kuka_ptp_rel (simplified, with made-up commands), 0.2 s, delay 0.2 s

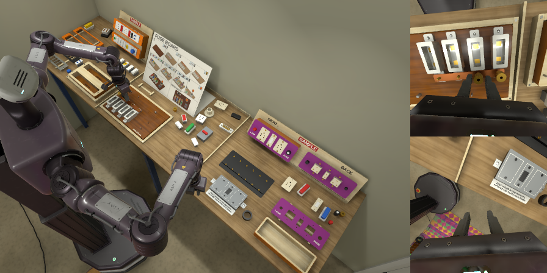R joints 108 69 -121 110 -75 2 85, 423 -337 133, 0 1 -100, 71 -71 0, 37. L joints 79 70 -99 101 -72 -8 125, 426 362 60, 0 0 -100, -7 100 0, 29. Torso joints 811. Base. Camera 215 -730 1270, 30 44 -85, 83 -56 0

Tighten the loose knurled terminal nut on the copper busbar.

R: PTP_REL {A1 -0.02, A2 -0.05, A3 0.00, A4 -0.07, A5 0.02, A6 0.03, A7 -0.02}
L: PTP_REL {A1 0.04, A2 -0.06, A3 -0.06, A4 -0.07, A5 0.01, A6 0.03, A7 0.00}
L: GRIP(0.0)
